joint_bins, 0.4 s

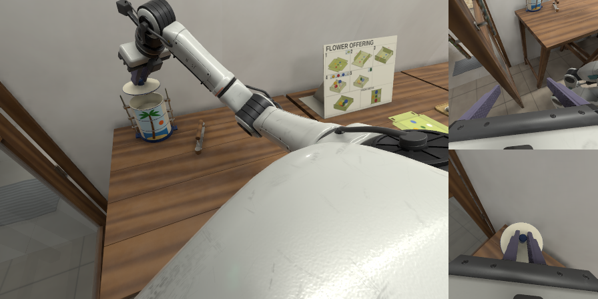R joints 62 31 -24 79 -146 85 14, 716 -337 1030, 70 -1 -71, -1 -100 0, 21. L joints -40 29 67 134 -81 95 -48, 262 370 914, 50 -50 -71, -71 -71 0, 128. Torso joints 327. Base. Head -50 45. Camera 122 -62 1297, 45 -54 -71, -77 -64 0

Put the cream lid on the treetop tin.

127 128 128 128 127 127 129 0 128 128 128 128 128 128 128 255 128 128 128 128 128 128
